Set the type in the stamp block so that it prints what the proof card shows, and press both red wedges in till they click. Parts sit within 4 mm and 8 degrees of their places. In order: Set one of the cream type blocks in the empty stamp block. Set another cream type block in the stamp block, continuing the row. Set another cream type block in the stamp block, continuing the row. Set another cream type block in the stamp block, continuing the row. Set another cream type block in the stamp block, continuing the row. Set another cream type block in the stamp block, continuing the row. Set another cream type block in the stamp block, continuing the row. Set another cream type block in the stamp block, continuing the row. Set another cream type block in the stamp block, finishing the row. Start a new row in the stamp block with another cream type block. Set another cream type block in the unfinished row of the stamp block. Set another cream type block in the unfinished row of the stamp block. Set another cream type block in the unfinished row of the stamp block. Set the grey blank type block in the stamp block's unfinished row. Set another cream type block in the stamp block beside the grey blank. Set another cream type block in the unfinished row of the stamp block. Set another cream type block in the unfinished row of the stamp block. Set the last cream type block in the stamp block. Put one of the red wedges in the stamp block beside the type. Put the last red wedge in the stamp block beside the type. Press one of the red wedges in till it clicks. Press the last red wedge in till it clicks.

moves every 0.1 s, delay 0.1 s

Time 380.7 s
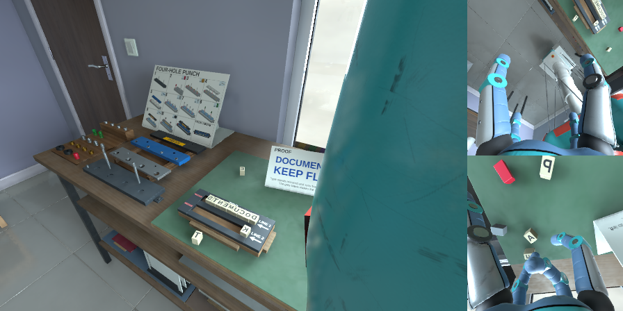C532 R604597355499600501502499600073t500396600i521500623m500483579r478500624e615516288 L450498274501600499550500587126t500573623i573500623m500427623r427500623e415452211 E440532

R528502507500535499500
R521501505500526500500
R515501504500518500500
R508501502500510500500
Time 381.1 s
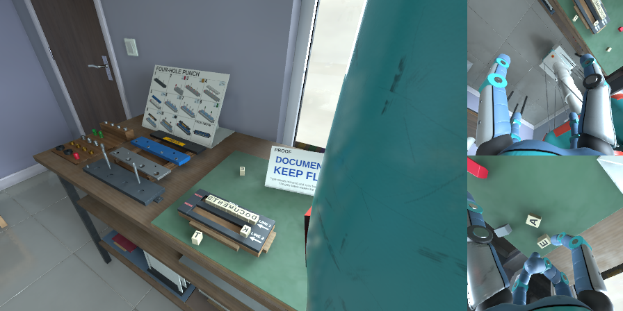C532 R615598357500600502547499588073t500396600i521500623m500483579r478500624e613519289 L450498274501600499550500587126t500573623i573500623m500427623r427500623e415452211 E440532

R503500501500504500500
hold
hold
R501503499500502500500
R501508499500504500500
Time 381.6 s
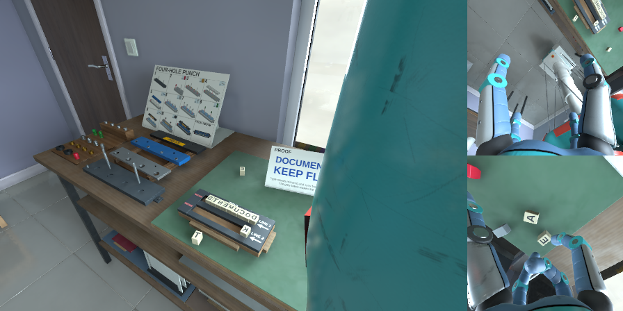C532 R616598357500600501552499585073t500396600i521500623m500483579r478500624e612520290 L450498274501600499550500587126t500573623i573500623m500427623r427500623e415452211 E440532

R501513499500504500500
R500515499500503500500
R500512499
R500507499
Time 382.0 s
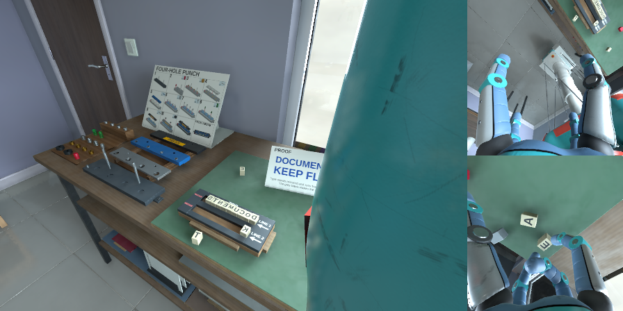C532 R616604357500600501557499582073t500396600i521500623m500483579r478500624e610522290 L450498274501600500550500587126t500573623i573500623m500427623r427500623e415452211 E440532

R500503500
hold
hold
hold
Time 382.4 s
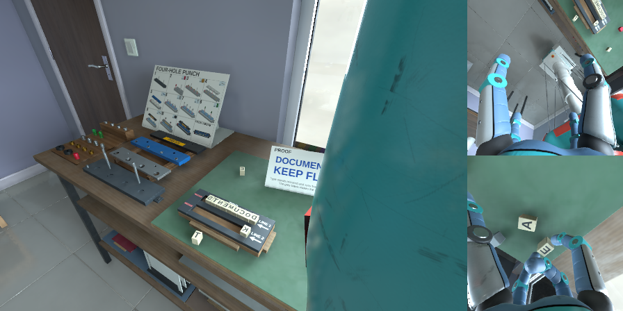C532 R616606357500600501557499582073t500396600i521500623m500483579r478500624e609523291 L450498274501600499550500587126t500573623i573500623m500427623r427500623e415452211 E440532

Ri496500501r504500501
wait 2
Ri495500500r505500499
Ri495500499r505500499
hold
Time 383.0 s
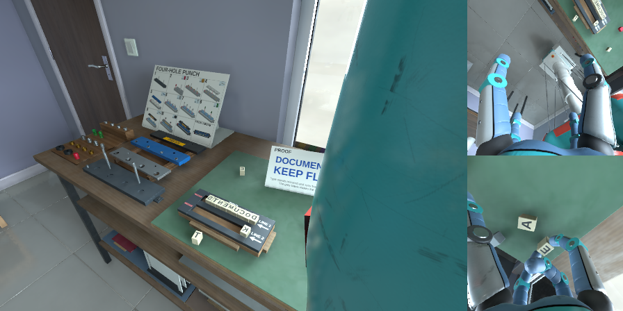C532 R616606357500600501557499582073t500396600i517500624m500483579r483500624e609523291 L450498274501600499550500587126t500573623i573500623m500427623r427500623e415452211 E440532

Ri493500498r507500498
Ri493500497r508500497
Ri492500497
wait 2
R500496499
R498492499500498500500
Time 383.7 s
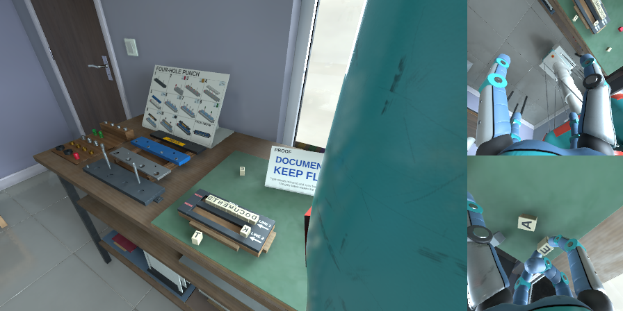C532 R616606357500600501557499582073t500396600i516500624m500483579r484500625e609523291 L450498274501600499550500587126t500573623i573500623m500427623r427500623e415452211 E440532

R494489498500492500500
R488486497500485500500
R481485496500477500500
R475486495500469500500
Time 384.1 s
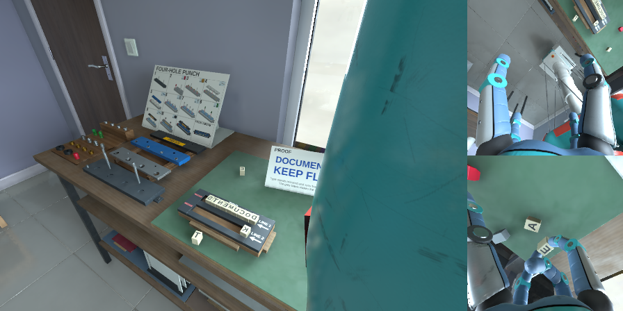C532 R613601356500600501543499590073t500396600i516500624m500483579r484500625e611521289 L450498274501600499550500587126t500573623i573500623m500427623r427500623e415452211 E440532

R469487493500461500500
R464488492500456500500
R460490491500451500500
R458492491500448500500
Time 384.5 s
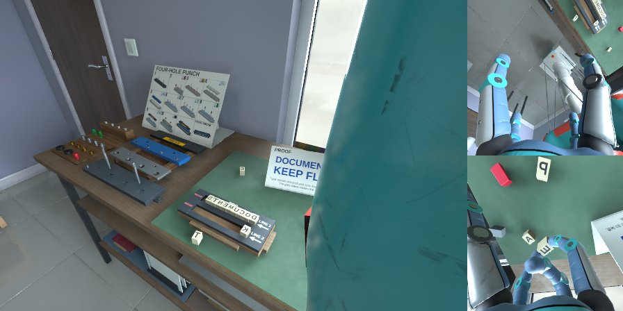C532 R598596354500600502485498599073t500396600i516500624m500483579r484500625e615516288 L450498274501600499550500587126t500573623i573500623m500427623r427500623e415452211 E440532

R457494491500446501500
R457495491500445500500
R456495491500444500500e499491524
R455496491499445500500e496493528
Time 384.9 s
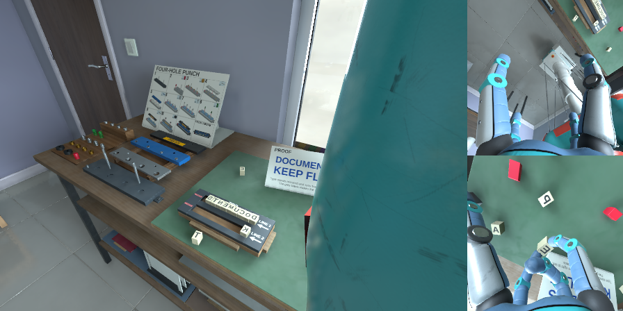C532 R579594350500600502418499557073t500396600i516500624m500483579r484500625e617510294 L450498274501600499550500587126t500573623i573500623m500427623r427500623e415452211 E440532

R456497491499445500500e492494532
R456498492500445501500
R456498492500445501500
R455498492500444500500
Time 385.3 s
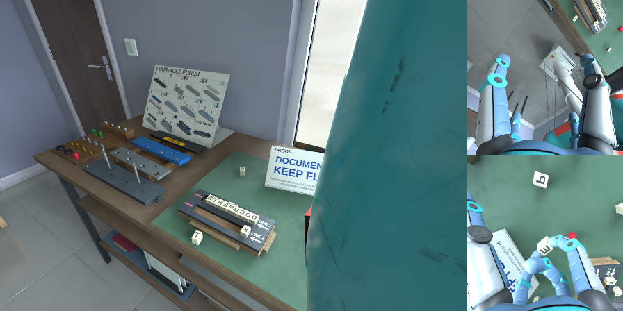C532 R559593347499600502402499478073t500396600i516500624m500483579r484500625e614507308 L450498274501600500550500587126t500573623i573500623m500427623r427500623e415452211 E440532

R455498492500445500500
R455499492500445500500
R455499491499445500500e469506533
R455500491499445500500
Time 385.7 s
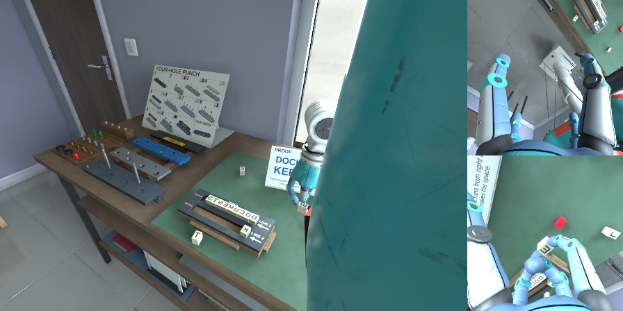C532 R539593343498600501450500413073t500396600i516500624m500483579r484500625e604506325 L450498274501600500550500587126t500573623i573500623m500427623r427500623e415452211 E440532

R456500491500445500500
R456500492500446500500
R458500492500449500500
R461500492499452501500e466511514
